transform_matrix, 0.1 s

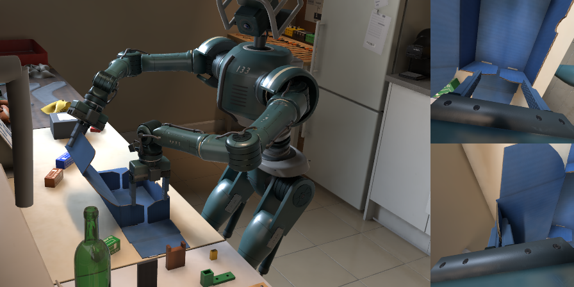R 615 -68 972, 56 24 -79, -82 3 -57, 2. L 447 118 848, 0 -1 -100, -100 2 0, 87. Base. Camera 989 1398 1602, -47 -80 -38, -87 48 6
right matrix: 0.118 -0.821 0.559 0.615 -0.970 0.026 0.243 -0.068 -0.214 -0.571 -0.793 0.972; gripper: 0.002
left matrix: -0.019 -1.000 0.004 0.447 -1.000 0.019 -0.009 0.118 0.009 -0.005 -1.000 0.848; gripper: 0.087
base: 0.000 0.000 0.000

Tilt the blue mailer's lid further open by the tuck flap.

right matrix: 0.159 -0.681 0.715 0.617 -0.972 0.017 0.232 -0.069 -0.170 -0.732 -0.659 0.954; gripper: 0.000
left matrix: -0.017 -1.000 -0.004 0.446 -1.000 0.017 -0.005 0.119 0.005 0.004 -1.000 0.833; gripper: 0.088
